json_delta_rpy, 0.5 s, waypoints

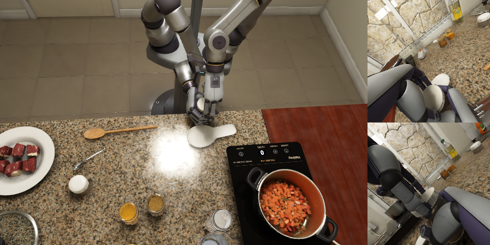R 511 179 67, 34 92 -17, 94 -34 0, 17, tips 18 27 134, 24 64 135, 5 56 135, -13 67 131. L 497 143 122, -1 -1 -100, -96 -28 1, 56, tips 16 -11 137, 25 -84 138, 5 -82 138, -11 -28 70. Camera 1029 120 945, -47 -5 -88, -21 98 6

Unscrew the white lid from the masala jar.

{"right": {"position": {"x": 7.7, "y": -4.5, "z": 0.6}, "rotation": {"roll": -0.3, "pitch": -0.3, "yaw": -17.4}, "grip": 0.02, "thumb": {"thumb_x": 2.7, "thumb_y": 26.3, "thumb_z": -6.4}, "index": {"index_x": -1.0, "index_y": -13.6, "index_z": -4.4}, "middle": {"middle_x": 0.0, "middle_y": -4.4, "middle_z": -2.2}, "ring": {"ring_x": -1.0, "ring_y": -2.9, "ring_z": -0.9}}, "left": {"position": {"x": 2.0, "y": 1.2, "z": 1.1}, "rotation": {"roll": 0.5, "pitch": -0.5, "yaw": 38.4}, "grip": 0.39, "thumb": {"thumb_x": 5.2, "thumb_y": -43.2, "thumb_z": -9.9}, "index": {"index_x": -1.7, "index_y": 19.3, "index_z": -4.9}, "middle": {"middle_x": 0.0, "middle_y": 18.5, "middle_z": -7.1}, "ring": {"ring_x": 0.1, "ring_y": 0.6, "ring_z": -0.1}}}
